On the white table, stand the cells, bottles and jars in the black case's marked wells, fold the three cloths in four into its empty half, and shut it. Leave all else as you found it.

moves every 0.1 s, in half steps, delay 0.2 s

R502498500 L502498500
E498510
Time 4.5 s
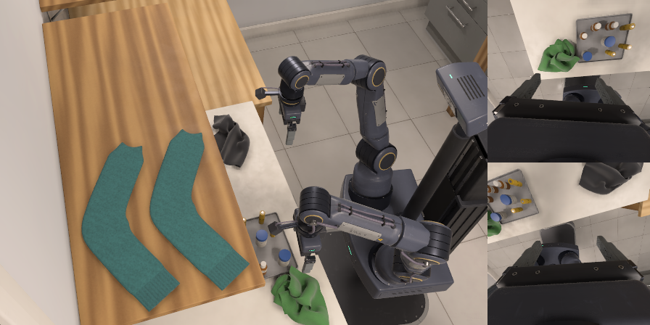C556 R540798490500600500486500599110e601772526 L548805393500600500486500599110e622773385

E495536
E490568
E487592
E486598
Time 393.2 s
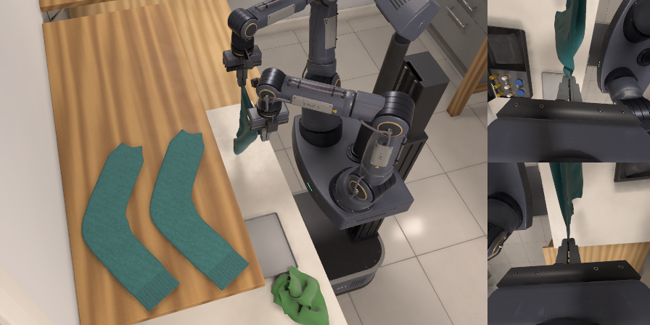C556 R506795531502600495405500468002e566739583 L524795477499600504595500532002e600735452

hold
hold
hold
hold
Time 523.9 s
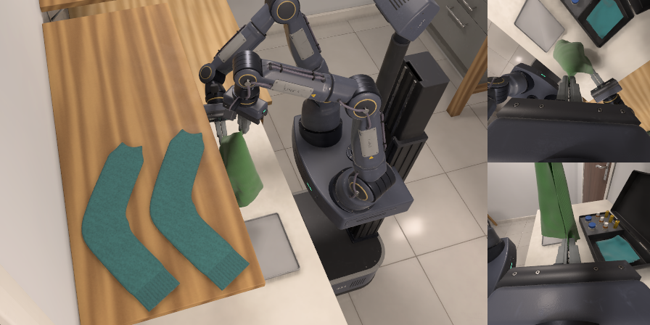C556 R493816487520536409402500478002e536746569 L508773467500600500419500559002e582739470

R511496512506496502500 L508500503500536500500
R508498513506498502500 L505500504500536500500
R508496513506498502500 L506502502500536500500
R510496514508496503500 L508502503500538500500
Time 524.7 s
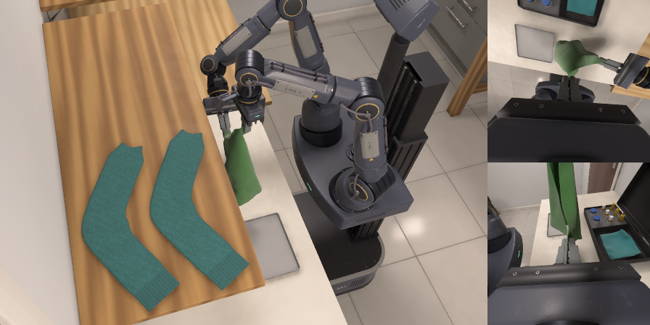C556 R496815493523545414403499474002e541743571 L510774468500600500463500593002e585738466

R511496512506498502500 L506502502500538500500
R510496514508496503500 L505502504502536501500
R508496515508496501500 L507502504502536501500
R508496513506498500500 L508502503499538502500
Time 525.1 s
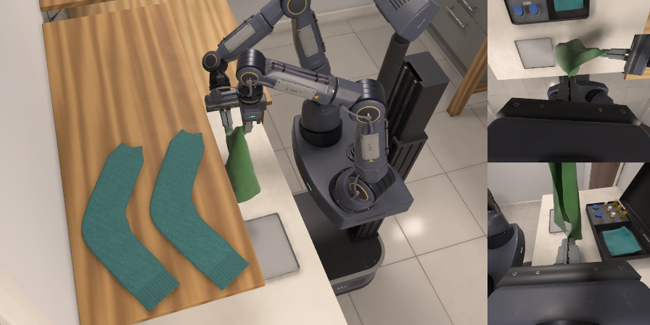C556 R498815496524549416404499473002e544742572 L510774469501600500491500600002e585737464

R510498514506498502500 L508500503499538502500
R510496514506496502500 L507500504500538500500
R510496514506496502500 L505502504500536500500e500500500
R508496513508498503500 L505502504500538500500
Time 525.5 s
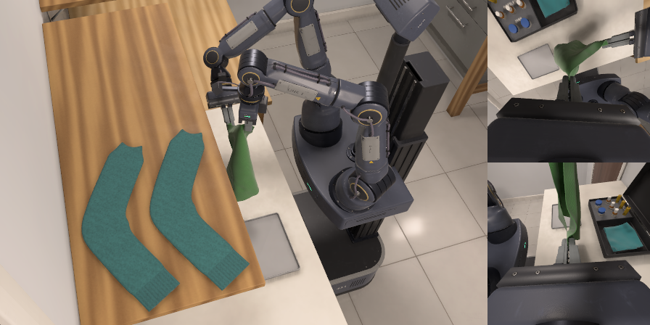C556 R499814500525553419404500471002e546742573 L511775470500600500519500598002e587737462

R509496516509498503500 L509502505500538500500
R509494516509498503500 L509504503500538500500
R507494517511498504500 L509508503500536500500
R506494519513500504500 L509510503500536500500
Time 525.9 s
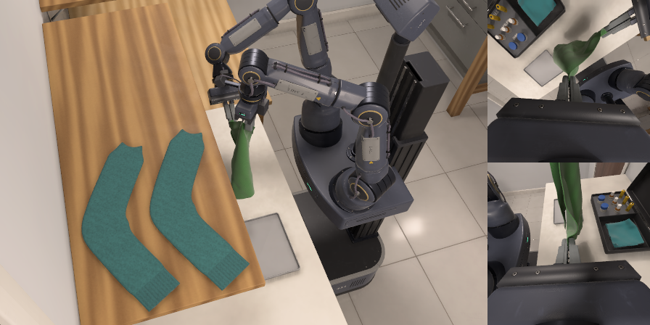C556 R501814503525558423405500469002e550741575 L512776471500600500546500589002e588737461

R506492521513500504500 L509508503500538500500
R506492519513500504500 L509508503500538500500
R506492519513500504500 L509510505500538500500
R506492521513500504500 L509510503502536501500
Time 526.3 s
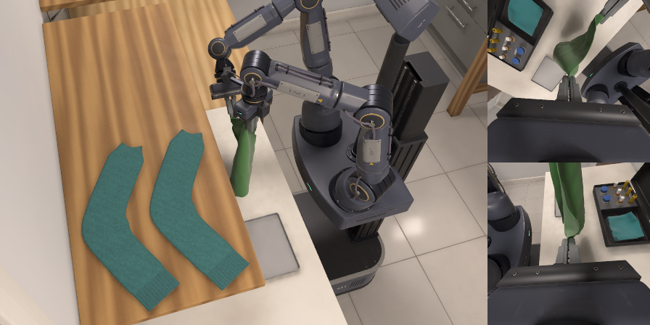C556 R502812507523566429405500469002e554740576 L514778472500600500569500573002e589736459

R508492522515500505500 L511508504502538501500
R506492519513500504500 L511508504499536502500
R507492517511498504500 L509508505499532502500
R506494513509498503500 L507506504500526500500
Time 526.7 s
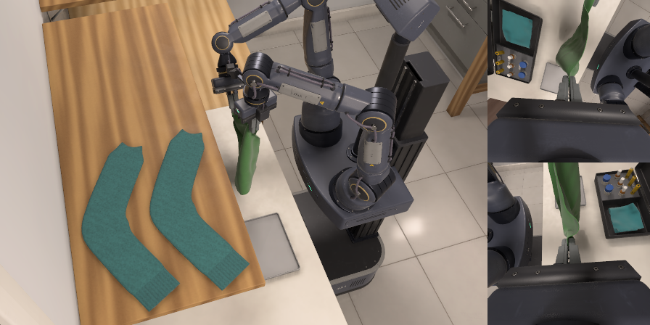C556 R503811512521574436405500469002e558740578 L515780473500600501586499551002e591736456

R504496506506500502500 L504502501500514500500
hold
hold
R503498503502500501500 L504500499500506500500
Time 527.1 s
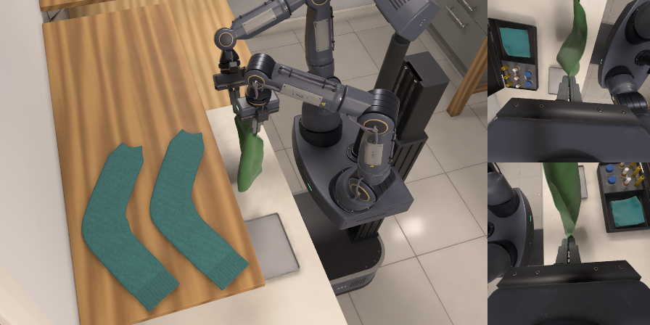C556 R503810514520578440405500469002e560739579 L516781474500600500593500537002e591736455

R503498505504500501500 L504500499500510500500
R503498503 L504500499
L504500501500502500500
hold
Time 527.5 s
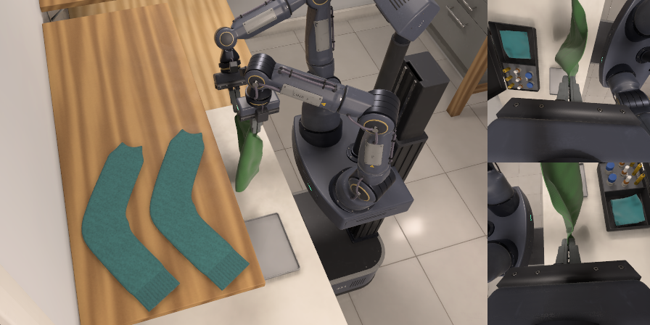C556 R503810515519579441405500469002e560739579 L516782474500600500594500533002e591736455

hold
hold
hold
hold
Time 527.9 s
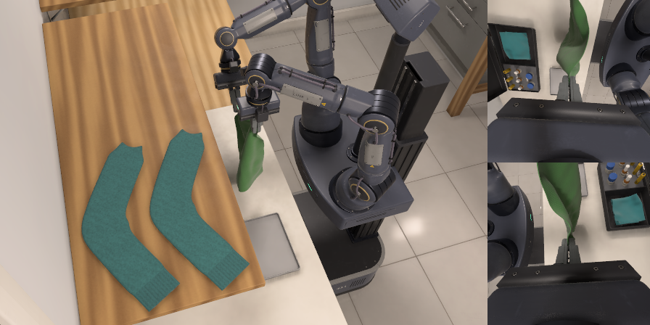C556 R503810515519579441405500469002e560739579 L517782474500600500595500532002e591736455

hold
hold
hold
hold
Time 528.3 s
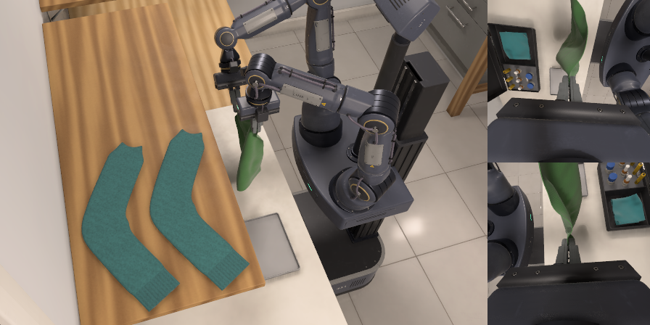C556 R503810515519579441405500469002e560739579 L517782474500600500595500532002e591736455

hold
hold
hold
hold
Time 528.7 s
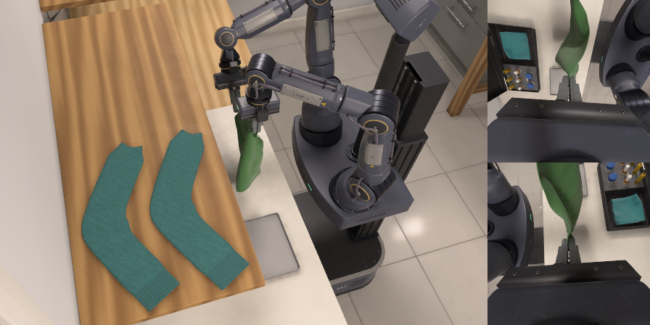C556 R503810515519579441405500469002e560739579 L517782474500600500595500532002e591736455

hold
hold
hold
hold
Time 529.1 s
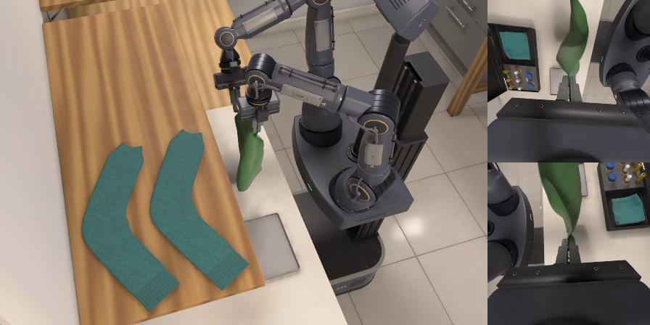C556 R503810515519579441405500469002e560739579 L517782474500600500595500532002e591736455

hold
hold
hold
hold
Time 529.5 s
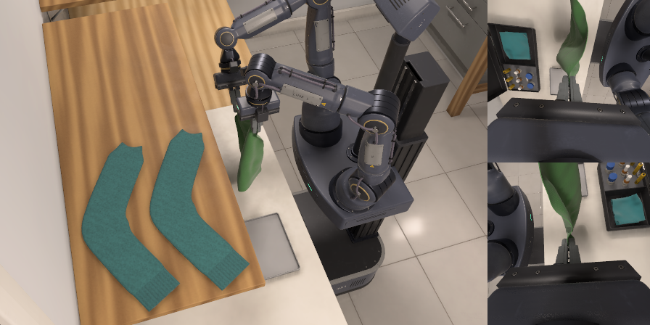C556 R503810515519579441405500469002e560739579 L517782474500600500595500532002e591736455

hold
hold
hold
hold
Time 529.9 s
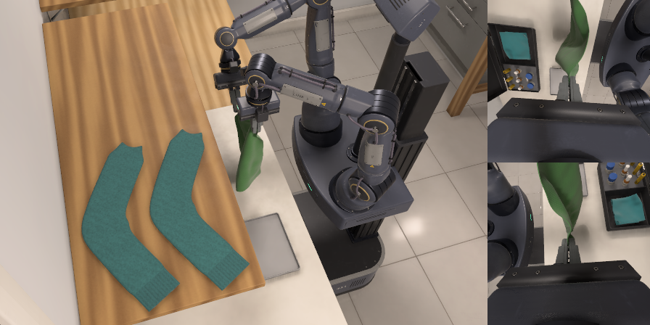C556 R503810515519579441405500469002e560739579 L517782474500600500595500532002e591736455

hold
hold
hold
hold
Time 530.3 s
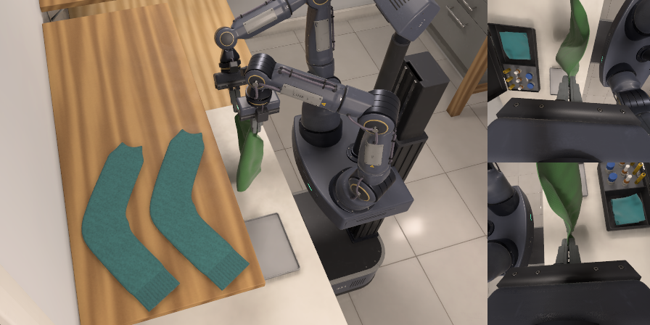C556 R503810515519579441405500469002e560739579 L517782474500600500595500532002e591736455

hold
R503494505504500501500 L504502499
R503490509509500503500 L506506500
R504486514515500505500 L508510501502500501500
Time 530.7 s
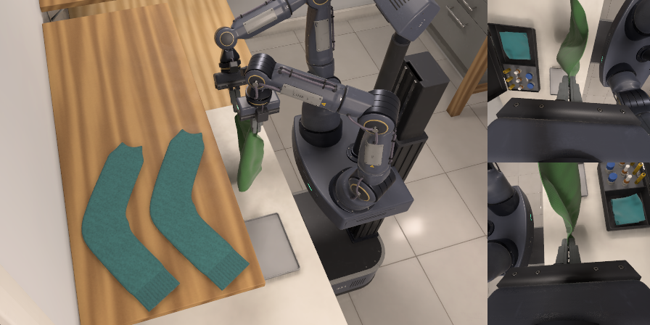C556 R503810515519579442405500469002e561739579 L517782474500600500595500532002e592736455

R504484518519500506500 L510514501504500501500
R506480525525498508500 L513518504e516496497
R507476530528498510500 L515520505504500501500e516496497
R506472532530500510500 L515522505
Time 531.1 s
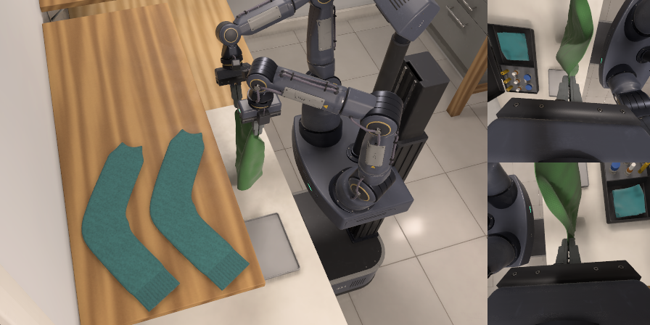C556 R504806519515587454405500469002e564739581 L518785474500600502595500533002e594736454

R508472528530500510500 L516524503
R509472524530500510500 L515522505
R509472524528500510500 L515520505
R508474520525500508500 L515518505
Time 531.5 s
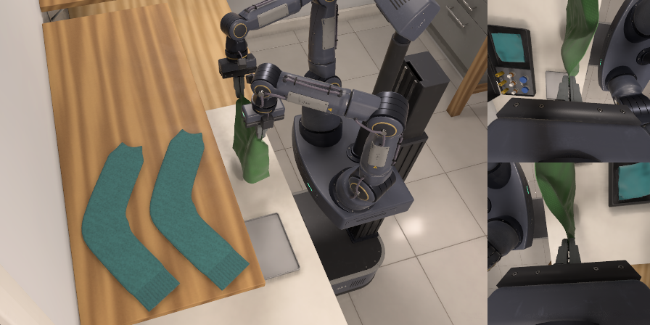C556 R505801526508596475405500469002e566739582 L521791475499600503595500533002e597735452

R508478515521500507500 L511516506
R507484511517500506500 L509510503
R506488508511500504500 L508508503
R505492504506498502500 L506504502501502503500
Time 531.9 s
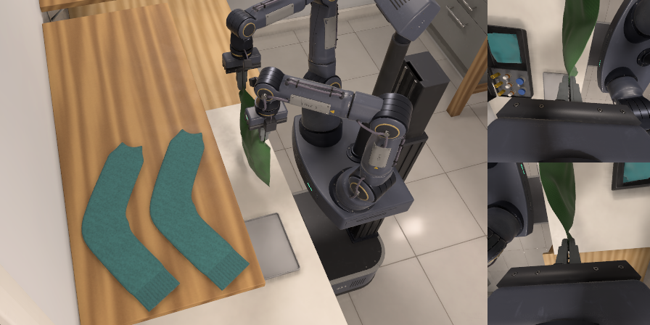C556 R506796529503600491405500469002e566739583 L523794476500600503595499533002e598735451

hold
L503498499500500500500
hold
hold
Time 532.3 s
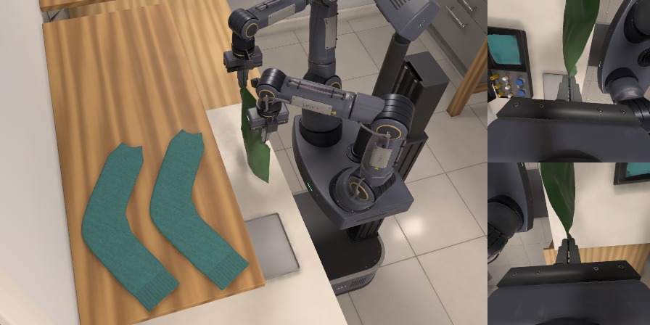C556 R506795530502600493405500468002e566739583 L523795477499600504595500532002e599735451

R502500501
R501500503 L503498497
L504498495
R501498503
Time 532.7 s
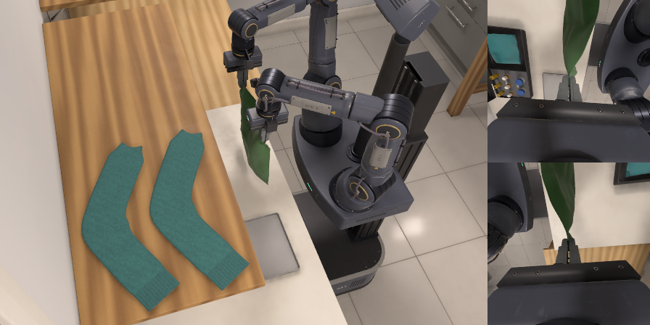C556 R506795530502600493405500468002e566739583 L523795476499600503595500532002e599735451

R501498504 L505500497
L506500496
R503498503 L504498495
R503498503 L504498495
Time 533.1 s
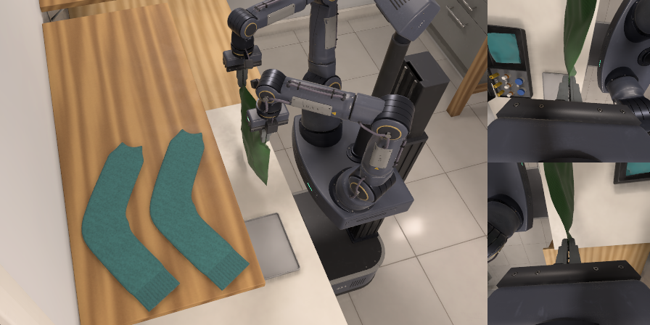C556 R506795531502600493405500468002e567739583 L524795476499600503595500532002e599735450

R501498504
R501498504 L503498497
R501500503 L503498497
R501500503 L504498495
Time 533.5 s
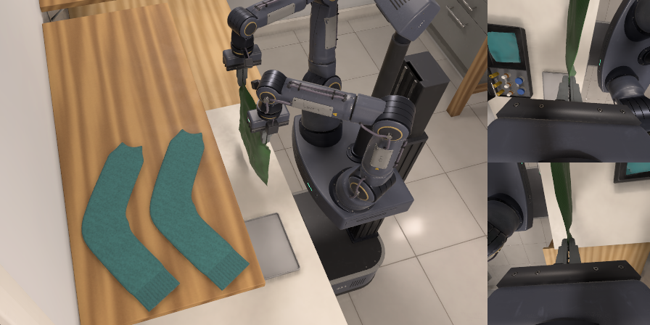C556 R506795532502600493405500468002e567739583 L524795475499600503595500532002e599735450

R501498503
hold
hold
hold
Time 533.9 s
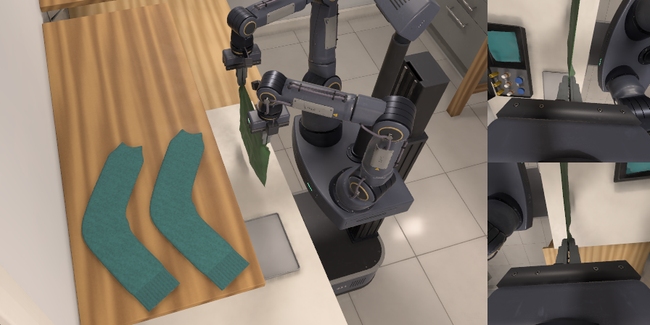C556 R505795532502600493405500468002e567739583 L524795474499600503595500532002e600735449

hold
hold
hold
hold
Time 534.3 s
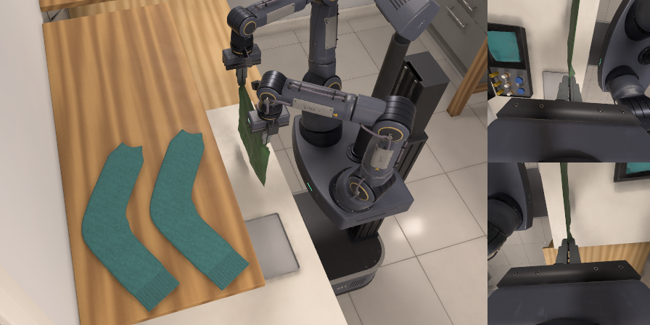C556 R505795532502600493405500468002e567739583 L524795474499600503595500532002e600735449

hold
R511502504 L512504502
R521508507 L521508505
R531512508 L532510511
R539514511 L538514513
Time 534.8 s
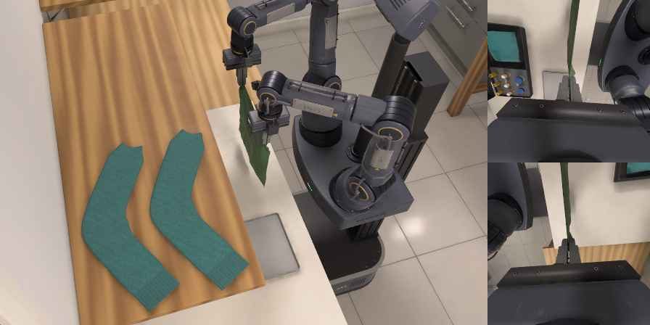C556 R506796533502600493405500468002e569740584 L525795475499600503595500532002e601735448

R546518513 L544518515
R548520514 L547520516
R544526515 L545528515
R536534512 L536536512
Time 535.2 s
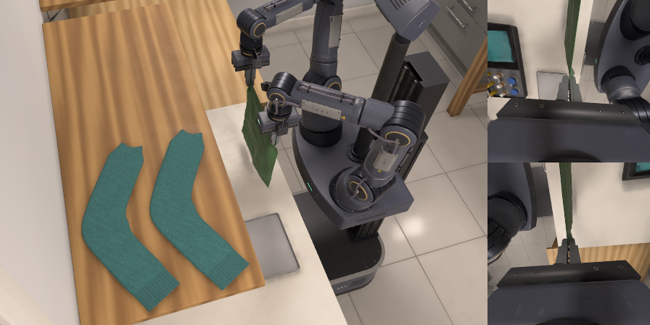C556 R515800535502600493405500468002e576742589 L533799477499600503595500532002e607736444

R517540506 L515540505
R496540499 L494538498
R475538492 L478538490
R464538488 L465538486
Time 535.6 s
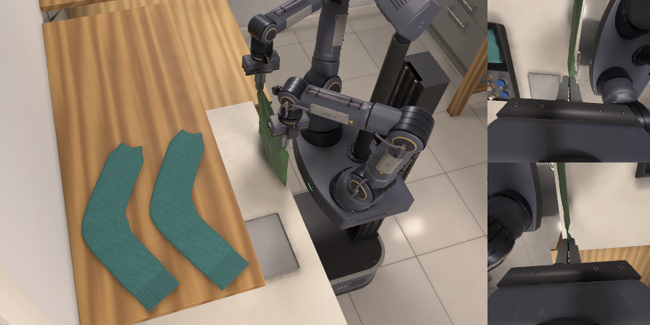C556 R520807537502600493405500468002e578742591 L539807479499600503595500532002e608736443

R458536486 L459536484
R459536484 L458536486
R461536485 L462536487
R462536487 L463538485e465502530
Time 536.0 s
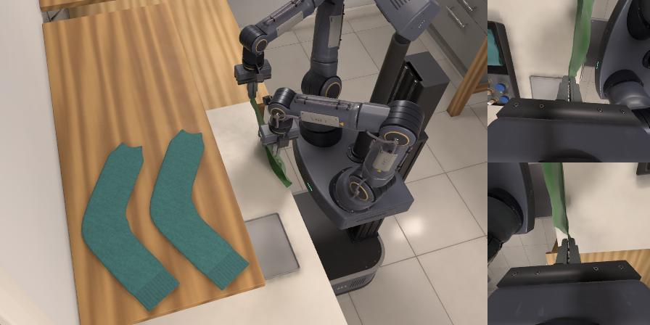C556 R512816535503600493405500468002e570740585 L531815477499600503595499532002e601735448

R462536487 L463536485
R462536487 L462536487
R463536485 L463538485
R463538485 L463538485
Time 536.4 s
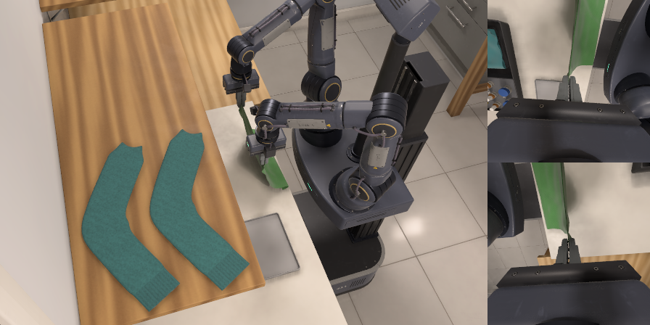C556 R503824532503600493405500468002e560739578 L522823474499600503595500532002e592736454

R464536488 L462536487
R464536488 L462536487
R462536487 L463538485
R460538487 L463538485
